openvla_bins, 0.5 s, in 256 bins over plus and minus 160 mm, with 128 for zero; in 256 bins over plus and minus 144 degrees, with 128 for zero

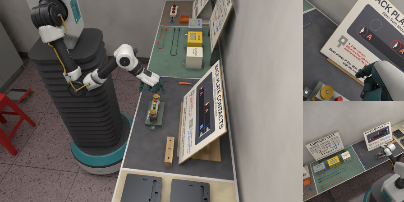R 4 -50 1070, 5 70 72, 99 8 -14, 69, tips 15 -10 123, 15 104 124, 6 43 74, -10 40 66, -22 39 60. Base. Camera 877, -5 -70 -71

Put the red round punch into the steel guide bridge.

98 102 113 128 128 128 189 128 128 128 128 128 128 128 128 128 128 128 128 128 128 128 128 128 128
